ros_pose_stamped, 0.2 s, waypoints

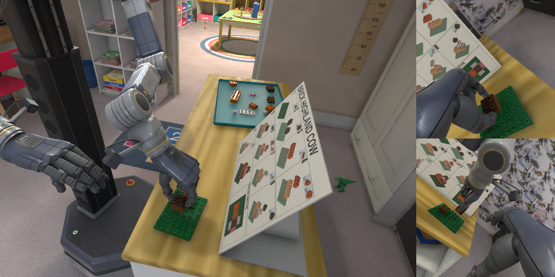R 345 -278 927, 43 8 -90, 85 30 44, 96, tips 15 -12 123, 21 106 124, 4 106 125, -13 107 122, -28 104 102. L 512 -162 856, 1 -1 -100, -99 -17 -1, 15, tips 15 -25 124, 16 -65 125, 7 -45 62, -10 -42 56, -22 -42 51. Base. Camera 717 -455 1311, -35 71 -61, 88 48 6
right_pose: {position: {x: 0.3452, y: -0.2781, z: 0.9268}, orientation: {x: 0.567, y: 0.792, z: 0.162, w: 0.157}}
right_gripper: {position: 0.0960}
right_thumb: {thumb_x: 0.0150, thumb_y: -0.0120, thumb_z: 0.1231}
right_index: {index_x: 0.0211, index_y: 0.1057, index_z: 0.1242}
right_middle: {middle_x: 0.0039, middle_y: 0.1063, middle_z: 0.1253}
right_ring: {ring_x: -0.0125, ring_y: 0.1067, ring_z: 0.1216}
right_little: {little_x: -0.0282, little_y: 0.1044, little_z: 0.1022}
left_pose: {position: {x: 0.5116, y: -0.1617, z: 0.8561}, orientation: {x: -0.764, y: 0.646, z: -0.006, w: 0.000}}
left_gripper: {position: 0.0154}
left_thumb: {thumb_x: 0.0151, thumb_y: -0.0248, thumb_z: 0.1241}
left_index: {index_x: 0.0160, index_y: -0.0655, index_z: 0.1254}
left_middle: {middle_x: 0.0066, middle_y: -0.0449, middle_z: 0.0622}
left_ring: {ring_x: -0.0098, ring_y: -0.0420, ring_z: 0.0560}
left_little: {little_x: -0.0220, little_y: -0.0415, little_z: 0.0510}
base: {forward: 0.0000, left: 0.0000, turn_left: 0.000}

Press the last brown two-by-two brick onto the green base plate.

right_pose: {position: {x: 0.3453, y: -0.2778, z: 0.9269}, orientation: {x: 0.567, y: 0.792, z: 0.162, w: 0.157}}
right_index: {index_x: 0.0211, index_y: 0.1056, index_z: 0.1243}
right_ring: {ring_x: -0.0126, ring_y: 0.1067, ring_z: 0.1216}
left_pose: {position: {x: 0.5138, y: -0.1770, z: 0.8312}, orientation: {x: -0.768, y: 0.640, z: -0.005, w: 0.001}}
left_gripper: {position: 0.0005}
left_thumb: {thumb_x: 0.0181, thumb_y: -0.0448, thumb_z: 0.1181}
left_index: {index_x: 0.0186, index_y: -0.0454, index_z: 0.1184}
left_middle: {middle_x: 0.0066, middle_y: -0.0450, middle_z: 0.0622}
left_ring: {ring_x: -0.0103, ring_y: -0.0426, ring_z: 0.0560}
left_little: {little_x: -0.0215, little_y: -0.0411, little_z: 0.0514}
